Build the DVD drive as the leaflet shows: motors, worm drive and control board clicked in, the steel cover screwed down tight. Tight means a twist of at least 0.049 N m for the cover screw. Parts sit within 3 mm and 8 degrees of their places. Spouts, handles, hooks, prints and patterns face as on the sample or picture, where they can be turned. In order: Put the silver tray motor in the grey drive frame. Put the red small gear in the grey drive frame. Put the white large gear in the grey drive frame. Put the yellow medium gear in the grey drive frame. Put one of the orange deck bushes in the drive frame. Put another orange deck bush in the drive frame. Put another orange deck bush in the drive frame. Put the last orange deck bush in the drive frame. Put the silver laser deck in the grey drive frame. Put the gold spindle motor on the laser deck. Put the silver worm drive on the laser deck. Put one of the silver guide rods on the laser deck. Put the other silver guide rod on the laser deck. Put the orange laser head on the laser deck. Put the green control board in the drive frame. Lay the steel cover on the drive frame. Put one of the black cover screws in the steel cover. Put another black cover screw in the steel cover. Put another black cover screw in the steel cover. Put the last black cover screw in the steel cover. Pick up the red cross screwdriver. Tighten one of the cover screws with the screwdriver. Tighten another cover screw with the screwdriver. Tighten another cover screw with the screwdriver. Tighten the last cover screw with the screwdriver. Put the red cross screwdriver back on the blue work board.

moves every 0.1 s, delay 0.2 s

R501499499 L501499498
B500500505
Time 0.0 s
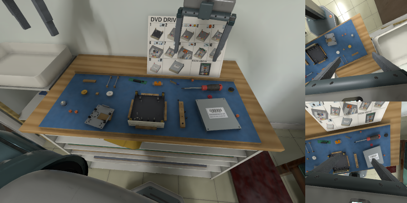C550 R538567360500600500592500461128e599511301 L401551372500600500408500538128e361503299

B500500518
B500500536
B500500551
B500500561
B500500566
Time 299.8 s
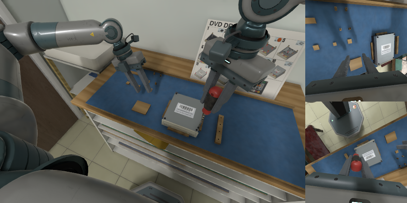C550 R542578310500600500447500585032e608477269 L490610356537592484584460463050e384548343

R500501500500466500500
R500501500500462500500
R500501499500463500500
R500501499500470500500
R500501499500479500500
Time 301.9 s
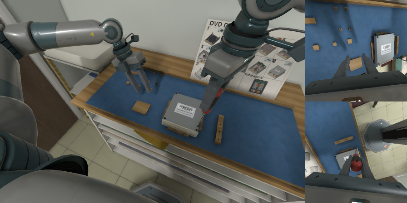C550 R541577310500600500431500428032e620499280 L490610356537592484584460463050e384548343

R501499497500423500500
R501499496500423500500e503528513
R501499496500424500500e502527512
R502499497500424500500e501528512
R502500497500423500500
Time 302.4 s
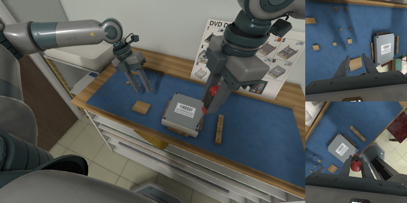C550 R541578310499600499528500404032e622511286 L490610356537592484584460463050e384548343

R502500498500423500500e501528511
R502499498500423500500
R502499499500423500500
R502499499500423500500e497527511
R502499499500427500500
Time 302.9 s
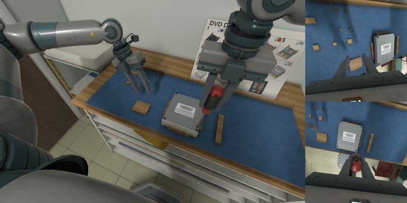C550 R541578309500600499597500475032e623522290 L490610356537592484584460463050e384548343

R502499499501446500500
hold
hold
R501499498500496500500
hold
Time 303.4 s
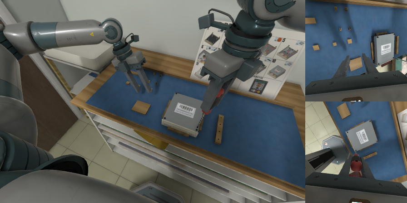C550 R542578309501600500582500557032e622530293 L490610356537592484584460463050e384548343

hold
R500503498e502497498
R501506498501500500500e503495496
R501509498e503492495
R501510498e502494496
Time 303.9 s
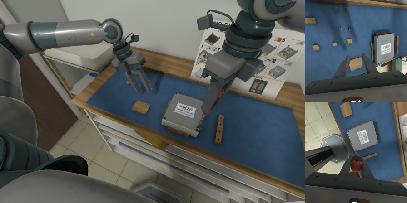C550 R542578309501600499580500560032e622531293 L490610356537592484584460463050e384548343

Re502496497
hold
R500501499
hold
hold
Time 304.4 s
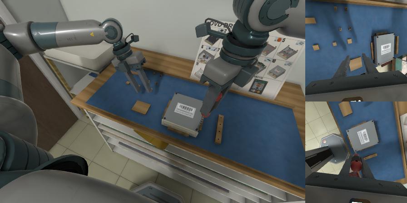C550 R542581309501600500580499560032e623528292 L490610356537592484584460463050e384548343

R500500498501522500500
R499500498501545500500
R498500498501564500500e500481494
R498500498500571500500
R498500499500573501500e498477492
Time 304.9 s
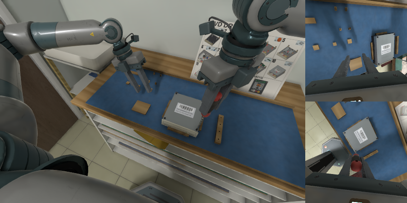C550 R542581309501600500593499537032e623526291 L490610356537592484584460463050e384548343

R498500499500574501500
R498500500501574501500e500476490
R498500500501574500500
R498500500501575500500
R498500501501575500500e497476490
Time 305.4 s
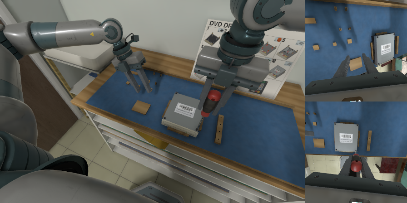C550 R541581309501600499582498443032e622517288 L490610356537592484584460463050e384548343

R499500501501575500500
R500500501501574501500e496474488
R500500501501574501500
R501500501501574501500
R501500501500574500500e493474487
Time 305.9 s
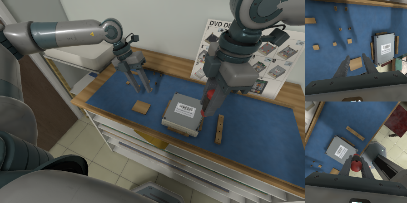C550 R540581310500600498495498400032e621507284 L490610356537592484584460463050e384549343

R501500501500575500500
R502500501500575500500
R502500500500575500500e489472486
R502500500501574500500
R502500499501574500500
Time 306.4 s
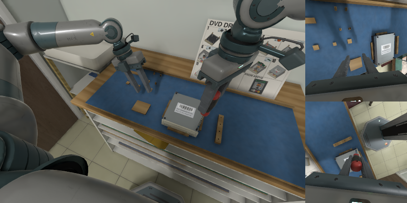C550 R541581310499600499418499443032e618496279 L490610356537592484584460463050e384548343

R502500499501574500500e484469485
R502500498501574501500
R502500498501575501500
R502500498501571501500e476469483
R501500499501552501500
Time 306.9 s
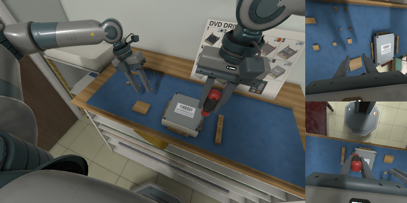C550 R542581310500600500412500548032e612484273 L490610356537592484584460463050e384549343

R501500499501530500500
hold
hold
hold
R501500500501500500500
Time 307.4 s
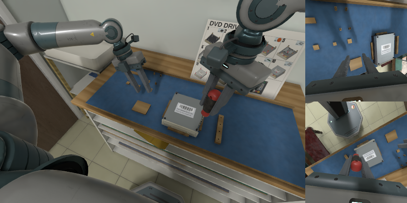C550 R542581310500600500451500587032e606475268 L490610356537592484584460463050e384548344

R501500500501499500500
R500497500501497500500
R500495500501490500500
R500494500501471500500
R499494500501450500500
R499496499500434501500
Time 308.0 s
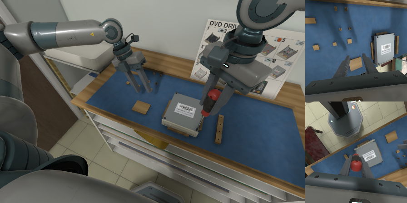C550 R542581310500600500447500585032e606475268 L490610356537592484584460463050e384548343

R499497500500426501500e524536519
R498499500500423501500
R498499499501422500500
R498499498501422500500
R498499497500422500500e512533518
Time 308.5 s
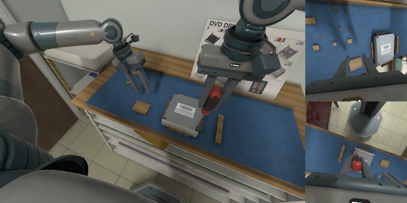C550 R541580311499600500401499512032e614486273 L490610356537592484584460463050e384548343

R499499497500423500500
R499499497500423500500
R499499497500422500500e508531516
R500500496500422500500
R500500496500422500500
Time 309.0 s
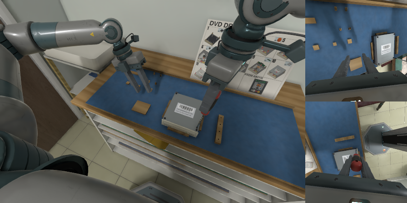C550 R540579310499600499441499419032e619498280 L490610356537592484584460463050e384548343

R501500496500422500500e505530513
R502499496500422500500e504528512
R502499496500422500500e503527511
R502499497500422500500e503528511
R503500497500422500500
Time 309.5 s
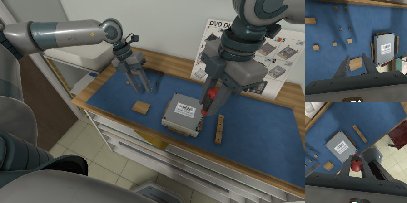C550 R541580309500600499542499409032e622510285 L490610356537592484584460463050e384548343

R503499498500422500500
R503499498500422500500e501528510
R503499499500422500500
R503500499500422500500
R502502500501422500500e499528509
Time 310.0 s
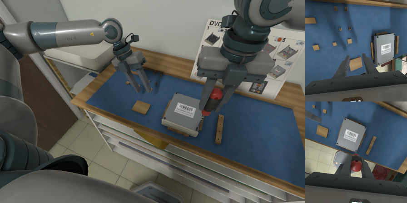C550 R541579309500600500600499492032e623521289 L490610356537592484584460463050e384548343

R502504500501426500500
R502505500501446500500
R501505499500469499500
hold
R500502499
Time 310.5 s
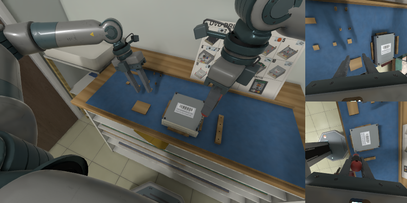C550 R542581309500600501565499576032e623532293 L490610356537592484584460463050e384548343

hold
hold
hold
R500502498501524500500
R500502498501548500500e502486495
R499502497501568500500
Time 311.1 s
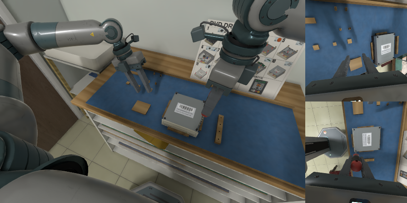C550 R542581309501600500560499580032e622533294 L490610356537592484584460463050e384548343

R499502498500576500500e502477492
R498502498500579500500
R498502498500580501500
R498501499501580500500e500475491
R498501499501580500500
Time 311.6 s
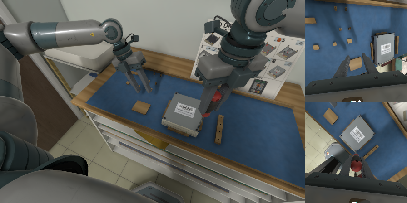C550 R542581309502600500599498514032e623525291 L490610356537592484584460463050e384548343

R498501500501580500500e499474490
R498501501501580501500
R499501501501580501500e500474488
R499501501501580501500
R500501501501579501500
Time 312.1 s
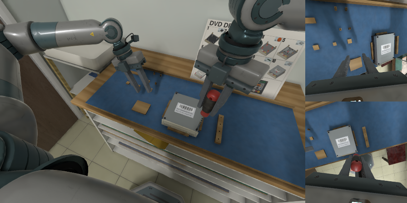C550 R541581309501600499559498420032e622515288 L490610356537592484584460463050e384548343

R500501501501579500500e496473488
R501501501500580500500
R501501501500580500500e494471486
R502501501500580501500
R502501500501579501500
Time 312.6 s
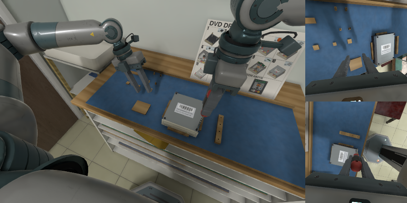C550 R540581310500600499458499409032e620504283 L490610356537592484584460463050e384548343

R502501500501579501500e491471485
R502501499501579500500
R502501499500580501500e485467484
R502501499501580501500
R502501498501580501500
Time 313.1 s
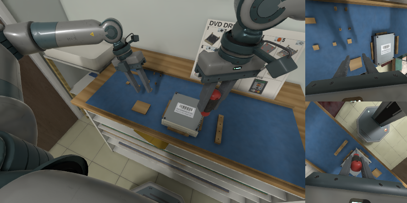C550 R541581311500600500400500493032e617493278 L490610356537592484584460463050e384548344

R502501498501575500500
R502501499501556500500
R501501499
hold
hold
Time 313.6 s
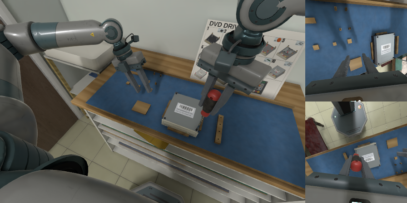C550 R542582310500600500441500581032e610480271 L490610356537592484584460463050e384549344

hold
hold
R501498500501498501500
R500495500501491501500
R500494500501471501500e510511504
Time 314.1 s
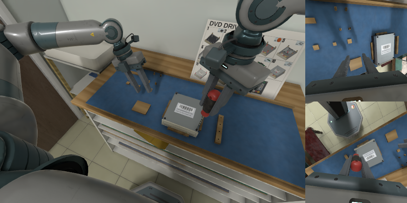C550 R542582310500600500451500587031e609479270 L490610356537592484584460463050e384549344

R499494501501450500500e515520509
R499496500501434500500e519529514
R498498499500427500500e519534518
R498498499500424500500
R498499499500423500500
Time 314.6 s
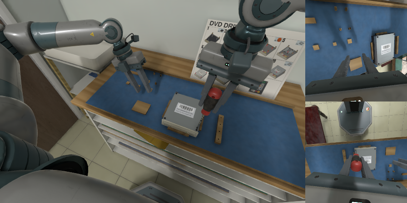C550 R542580311500600501414499551031e613483272 L490610356537592484584460463050e384548343

R498499498500422500500e514535518
R498500498500422500500
R499499497500422500500e510532516
R499499497500422500500
R500499496500422500500e507530514
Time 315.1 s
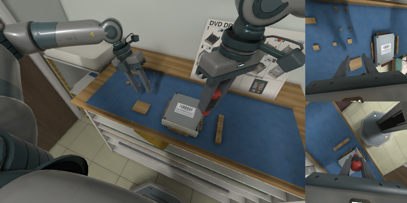C550 R541580310499600500413499451031e619496279 L490610356537592484584460463050e384548343

R500500496499422500500e505529514
R500500496499422500500e505528513
R501500496499422500500
R501499496500422500500
R502499497500422500500
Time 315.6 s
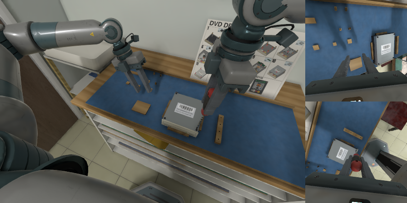C550 R540580309500600499500499400031e621508284 L490610356537592484584460463050e384548343

R502499497500422500500e502528511
R503499497500422500500
R503499498500423500500
R503499498500423500500e501527509
R503500499500422500500
